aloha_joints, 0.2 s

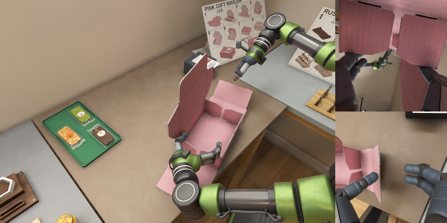R joints 26 -6 98 54 -101 59, 458 -257 111, 34 21 -92, 9 -98 -19, 46, tips 0 -32 129, 12 31 130, -12 31 131. L joints 18 -3 66 87 -64 152, 442 102 82, 0 -97 -23, 100 2 -9, 100, tips 0 59 146, 12 -58 147, -12 -58 147. Torso joints 783. Base. Camera 302 547 692, 36 -59 -72, -85 -53 1
[0.322, -0.046, 1.146, 1.524, -1.115, 2.649, 0.79, 0.000, 0.059, 0.146, 0.012, -0.058, 0.147, -0.012, -0.058, 0.147, 0.455, -0.097, 1.703, 0.945, -1.756, 1.038, 0.37, 0.000, -0.032, 0.129, 0.012, 0.031, 0.130, -0.012, 0.031, 0.131, 0.783, 0.000, 0.000, 0.000]

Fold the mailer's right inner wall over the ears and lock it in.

[0.319, -0.032, 1.106, 1.512, -1.113, 2.668, 0.80, 0.000, 0.061, 0.145, 0.012, -0.056, 0.147, -0.012, -0.058, 0.147, 0.494, -0.052, 1.556, 0.954, -1.758, 0.941, 0.37, 0.000, -0.032, 0.129, 0.012, 0.031, 0.130, -0.012, 0.032, 0.131, 0.782, 0.000, 0.000, 0.000]
